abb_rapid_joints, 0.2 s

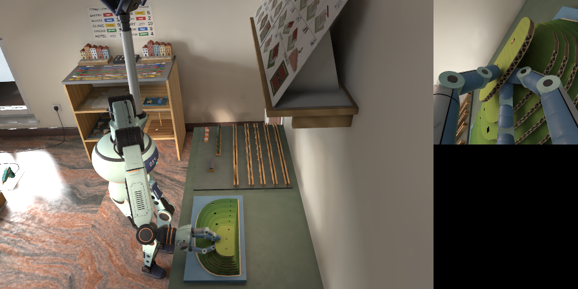R joints 54 75 64 102 71 37, 586 -447 922, 95 25 -18, -16 -8 -98, 7, tips 0 -17 146, 7 5 146, -8 5 146. Torso joints 320. Base. Camera 879 -1192 1909, -27 77 -57, 95 30 -6
MoveAbsJ [54.2,75.0,63.8,102.4,71.4,37.4], vmax, fine, tool0;
g_MoveTo 7.1;
Set_thumb [0.0,-16.5,146.3];
Set_index [6.7,5.3,146.2];
Set_middle [-8.1,5.1,145.9];
Set_torso [319.6];
Set_base [0.0,0.0,0.0];

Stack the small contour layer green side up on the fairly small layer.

MoveAbsJ [54.9,72.6,66.4,99.7,69.5,38.2], vmax, fine, tool0;
g_MoveTo 44.3;
Set_thumb [0.0,-39.5,145.7];
Set_index [30.7,17.8,146.2];
Set_middle [-29.5,17.0,146.3];
